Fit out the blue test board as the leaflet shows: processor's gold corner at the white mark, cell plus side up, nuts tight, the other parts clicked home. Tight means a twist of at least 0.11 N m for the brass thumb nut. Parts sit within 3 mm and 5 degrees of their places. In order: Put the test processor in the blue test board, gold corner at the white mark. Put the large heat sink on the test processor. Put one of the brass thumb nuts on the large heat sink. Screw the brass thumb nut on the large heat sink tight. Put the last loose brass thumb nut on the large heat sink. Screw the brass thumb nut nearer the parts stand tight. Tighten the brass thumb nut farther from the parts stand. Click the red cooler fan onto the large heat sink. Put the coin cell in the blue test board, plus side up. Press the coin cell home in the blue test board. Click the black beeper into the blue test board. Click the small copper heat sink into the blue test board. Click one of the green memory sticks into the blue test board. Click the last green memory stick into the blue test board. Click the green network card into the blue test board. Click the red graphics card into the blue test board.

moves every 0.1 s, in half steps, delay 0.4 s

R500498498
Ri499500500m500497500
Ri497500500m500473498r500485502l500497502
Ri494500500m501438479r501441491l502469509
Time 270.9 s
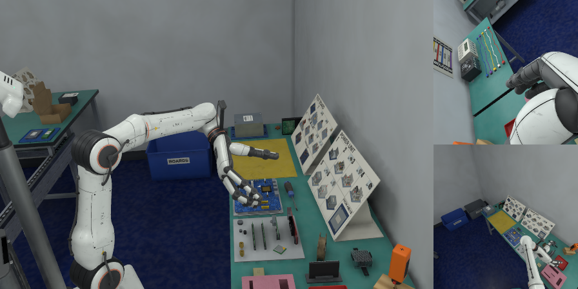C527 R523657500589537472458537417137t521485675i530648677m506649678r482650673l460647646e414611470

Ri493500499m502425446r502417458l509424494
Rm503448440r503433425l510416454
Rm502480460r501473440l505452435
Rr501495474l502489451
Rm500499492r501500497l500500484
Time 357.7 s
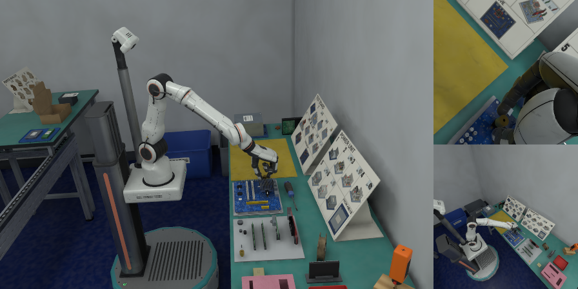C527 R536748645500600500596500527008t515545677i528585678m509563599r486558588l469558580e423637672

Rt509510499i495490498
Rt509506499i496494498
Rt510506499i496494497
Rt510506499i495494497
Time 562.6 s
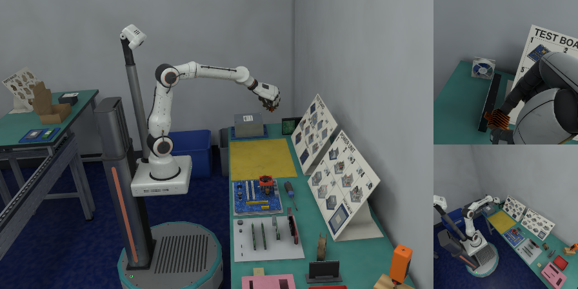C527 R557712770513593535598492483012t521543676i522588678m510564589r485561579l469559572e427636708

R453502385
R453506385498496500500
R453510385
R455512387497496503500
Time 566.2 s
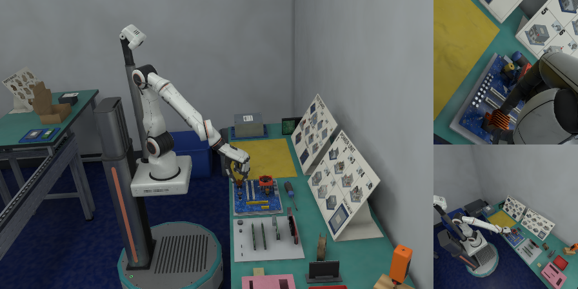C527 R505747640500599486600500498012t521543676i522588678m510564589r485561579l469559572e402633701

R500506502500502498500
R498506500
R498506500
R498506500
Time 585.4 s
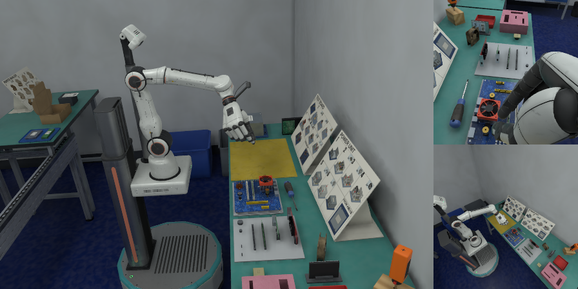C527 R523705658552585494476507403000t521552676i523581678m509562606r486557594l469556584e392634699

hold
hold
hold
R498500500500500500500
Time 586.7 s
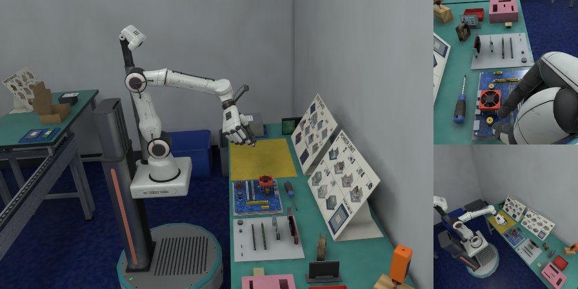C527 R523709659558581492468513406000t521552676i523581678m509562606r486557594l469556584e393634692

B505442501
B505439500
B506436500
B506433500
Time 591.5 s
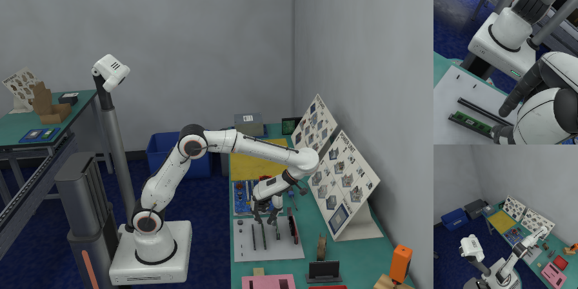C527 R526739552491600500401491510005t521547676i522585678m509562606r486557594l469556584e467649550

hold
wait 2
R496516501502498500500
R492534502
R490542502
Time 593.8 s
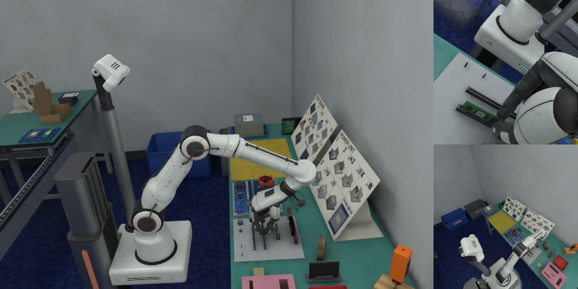C527 R524752552492600501401492508000t521555677i523578678m509562606r486557594l469556584e468650551

Rt501512496i502488495
Rm500500495r500500496l501501496
Rm500500495r500500496l501501496
Rm500500496r500500496
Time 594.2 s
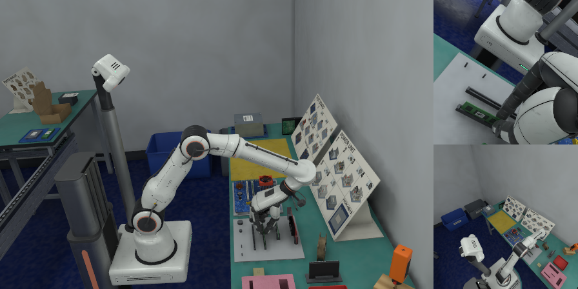C527 R524752552492600501401492508000t522556676i524576678m509562604r486557593l470556584e468650551

Rm500500496r500501496l500501497
R498496500m500500496r500501496l500501497
R498488498m500500496r499501496l500501497
R498478498m500501496r499501497l500501497
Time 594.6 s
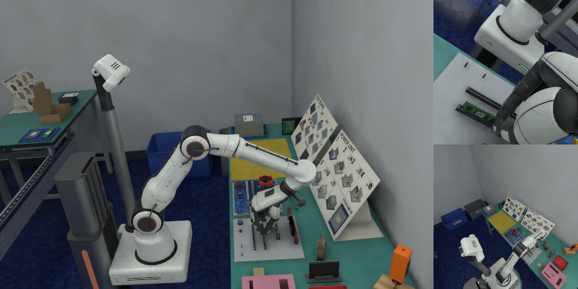C527 R524752552492600501401492508000t522557676i524575678m509561597r486557587l470557578e468650551

R498472498
R498468500500498498500m500502498r500502498l500501498
R497462503498490490500
R493456508495478478500
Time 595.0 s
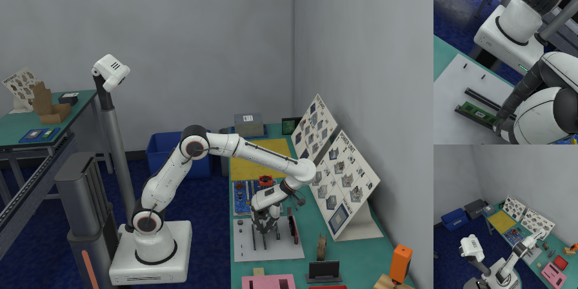C527 R524750552492600501401492508000t522557676i524575678m509562593r486557582l470558574e468650551

R487452517491466467500m500500499r499502499
R485450526485458458500
R483452536478454456500
R482456541475452458500
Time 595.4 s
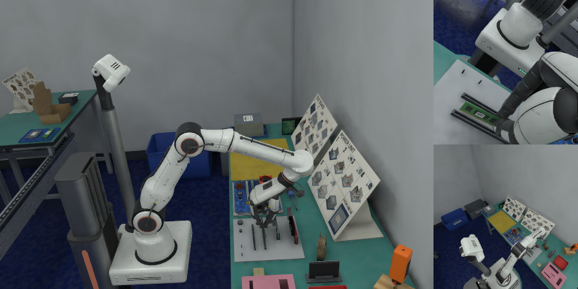C527 R524743553498600500400498502000t522557676i524575678m509564590r486559580l469560572e464647551

R483462547469450462500
R482468551466448464500
R484474557463448471500
R486476558461448480500
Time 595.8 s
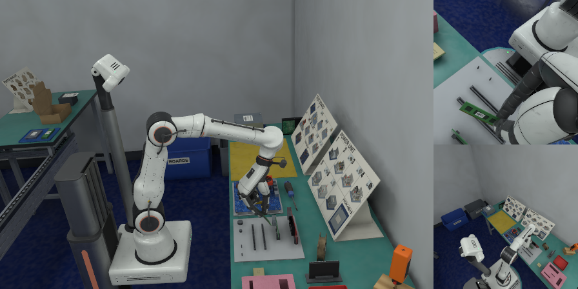C527 R523733559530595491408526469000t522557676i524575678m509564589r485561579l469560572e441636554

R487480562459448492500
R488482568458446503500
R490486568457448507500
R489490570455446510500
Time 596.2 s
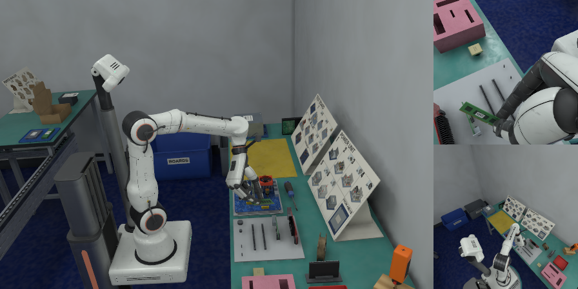C527 R521726570557581485436532430000t521557676i524575678m509564589r485561579l469560572e423633553

R488496568455448508500
R490500568455448508500
R490504568455448508500
R490506568457448507500
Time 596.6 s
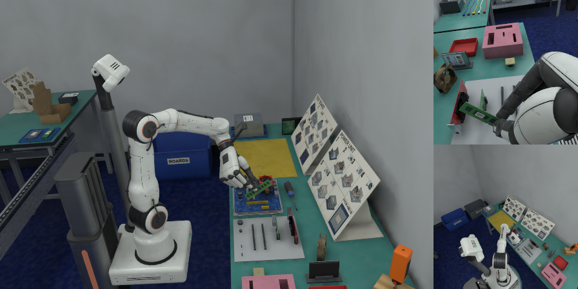C527 R519721585562577484472503404000t521557676i524575678m509564589r485561579l469560572e423633556

R488510566455446508500
R489514564455446512500
R494516559464448524500
R497518554471450535500
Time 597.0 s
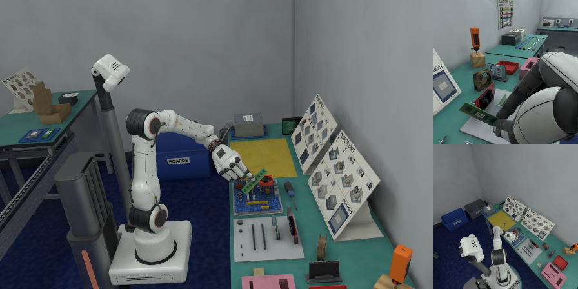C527 R517721601564575483512468406000t521557676i524575678m509564589r485561579l469560572e424634563

R498520547477450544500
R501524543482448549500
R504530536489448552500
R504538530495450550500
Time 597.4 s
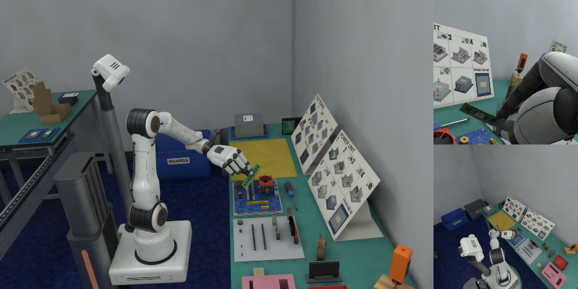C527 R515724616560579485552448432000t521557676i524575678m509564589r485561579l469560572e423635566

R505542522502454547500
R505544513507462540500
R505538505506474525500
R504532499505486513500
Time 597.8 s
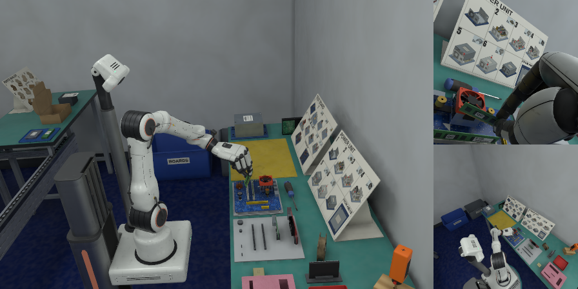C527 R514732626533594491588466466000t521557676i524575678m509564589r485561579l469560572e420633558

R501518496505494505500
hold
hold
hold
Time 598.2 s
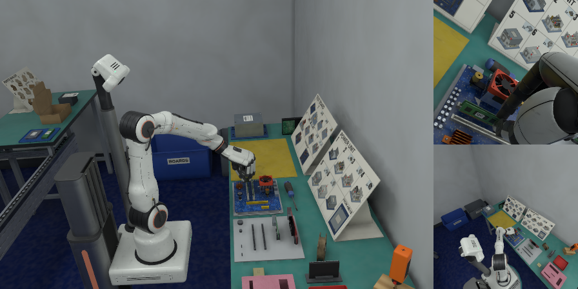C527 R513742630510599497599490490000t521557676i524575678m509564589r485561579l469560572e420633555

hold
hold
R501498496
hold
hold
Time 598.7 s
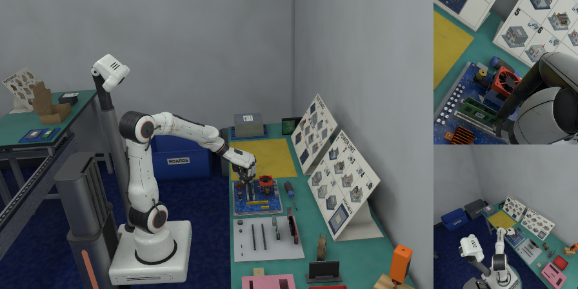C527 R513743629509600500599491491000t521557676i524575678m509564589r485561579l469560572e420633555

hold
R500502498
R499504496500502498500
R499506496500504498500
R497508497
R497508497500502500500
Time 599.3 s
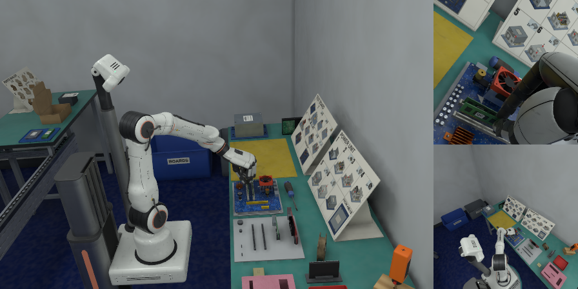C527 R513743629509600500599491491000t521557676i524574678m509564589r485561579l469560572e420633555

R497508495500502498500
R497506497500502498500
R498506498
R500504498
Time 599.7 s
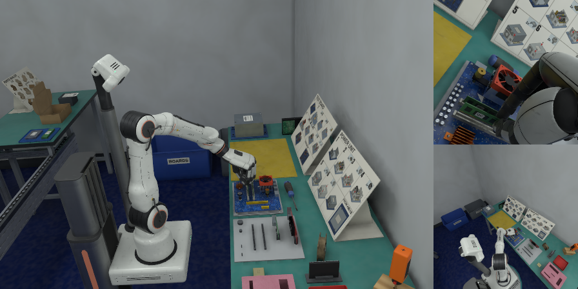C527 R513745629510600499599490489000t521557676i524575678m509564589r485561579l469560572e421633556

R500504498
R500506498
R500508498
R500498498
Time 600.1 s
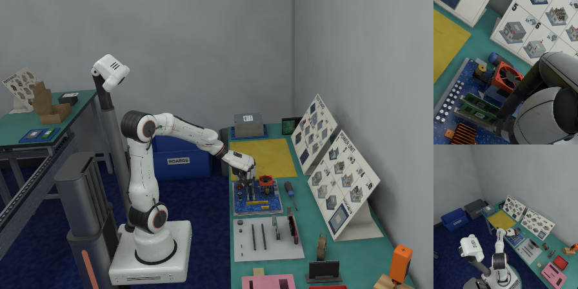C527 R513747629511599499599489488000t521557676i524575678m509564589r485561579l469560572e421633557

hold
hold
hold
hold
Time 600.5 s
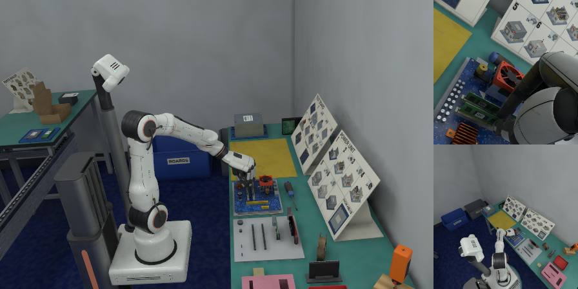C527 R513748629511599499599489488000t521557676i524574677m509564589r485561579l469560572e422633557

hold
Rt502513496i502488496
R499502496500500498500t504522492i504479491m500500501r500500501l501499501
R498506498501500496500t505531487i506471486
R498508498501500496500i505470486
R500512498t504530487m500500499r500501499
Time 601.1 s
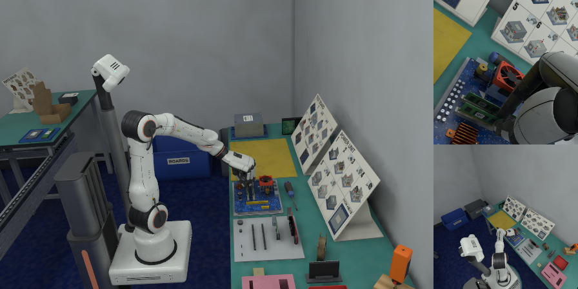C527 R513747629510599499599489488000t521557676i524574677m509564589r485561579l469560572e422633557

R499516496l500501500
R499518496
R499520496
R499522496
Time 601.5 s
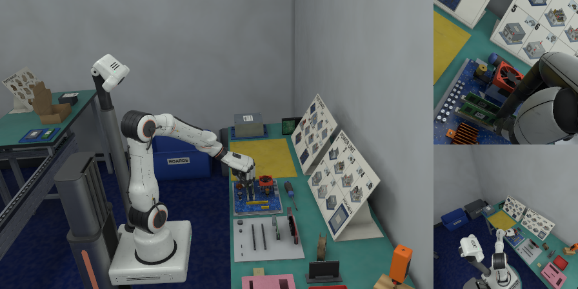C527 R513748629513599499598487488000t521558675i524574678m509564590r486560580l469559573e421633557

hold
R499516496
hold
hold
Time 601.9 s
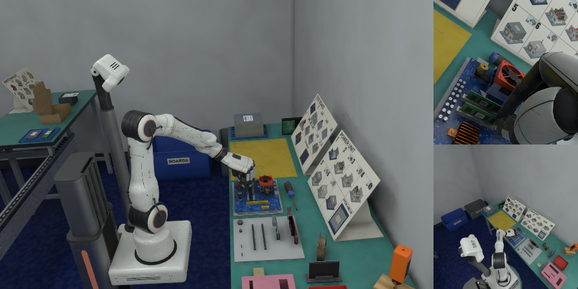C527 R513749629513599499598487488000t521558675i524574678m509564589r486561580l469560573e422633557

R499508496t502518493i503481492
R499498496500500500500t500503499i500497499
R499488496t500499500i500501500
R497478497t500499500i500501500
R497460497502500498500t500499500i500502500
R499448494505498497500t500498500i500502500
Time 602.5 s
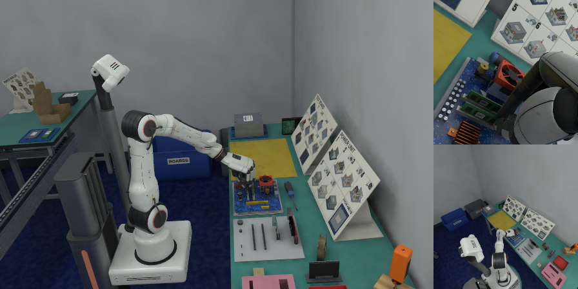C527 R513749629513599499598487488000t521558675i523574678m509564589r486561580l469560573e422633557

R498434480516494488500t500497500i499504500m500498507r500497504l501497504
R499426466524490480500i499504500m500499506r500496506l500498504
R498438462521492483500t500498501m499499510r500498509l500499506
R501462465510496492500m499500506r500499505l501499503
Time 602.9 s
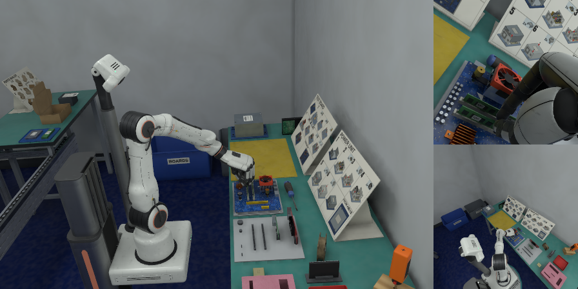C527 R513744629514599500598486488000t521556676i523576678m509564589r486561580l469560573e420633554

R503482477i500501500m499501505r500500503l501500502
Rt501499500m500500503r500500503l500500502
Rm500500503r500500503l500500502
Rm500500503r500500503l500500502
